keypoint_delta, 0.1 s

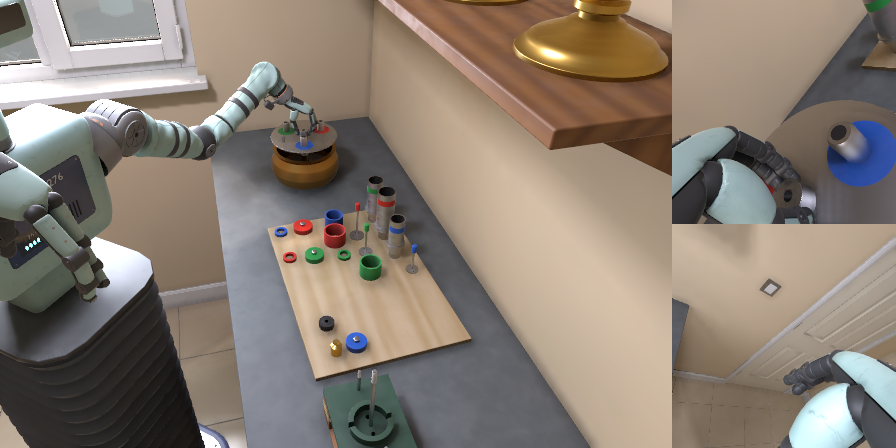R -236 288 313, 0 100 0, 91 0 -42, 81, tips 13 -10 103, 18 89 104, 3 90 105. L -100 756 1421, 1 100 1, -99 1 -13, 19, tips 14 -24 104, 20 -55 105, 6 -56 105. Base. Camera 920, 0 62 79, 100 0 0

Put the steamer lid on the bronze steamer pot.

R499500499501500501501500501 L500498500514500501485500498t502475490i498513496m499513495 B500500500
